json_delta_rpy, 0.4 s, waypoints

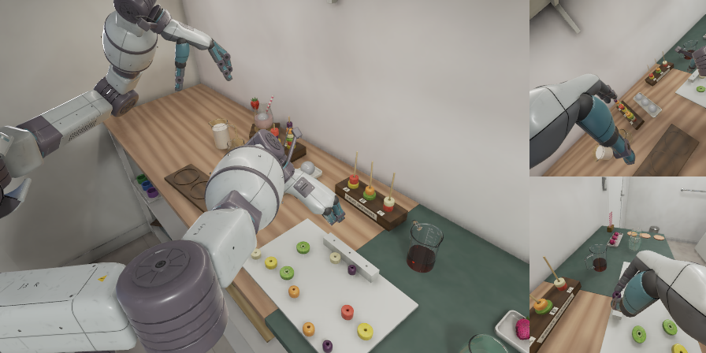R 895 -113 123, 44 12 -89, 25 -97 0, 3, tips 20 41 153, 24 74 155, 9 55 79. L 689 274 398, 0 0 -100, -100 0 0, 119, tips 21 14 152, 30 -130 154, 6 -130 154. Base. Camera 584 -700 756, 19 78 -60, 94 -32 -11

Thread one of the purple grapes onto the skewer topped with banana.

{"right": {"position": {"x": 89.1, "y": 12.4, "z": 42.9}, "rotation": {"roll": 0.0, "pitch": -0.9, "yaw": -0.3}, "grip": 0.00, "thumb": {"thumb_x": 5.2, "thumb_y": 24.2, "thumb_z": -8.2}, "index": {"index_x": 4.0, "index_y": -24.1, "index_z": -9.6}, "middle": {"middle_x": 0.0, "middle_y": 0.1, "middle_z": 0.0}}, "left": {"position": {"x": 0.0, "y": 0.1, "z": -0.1}, "rotation": {"roll": -0.1, "pitch": 0.0, "yaw": 0.0}}, "base": {"forward": -0.1, "left": 0.1, "turn_left": 0.0}}
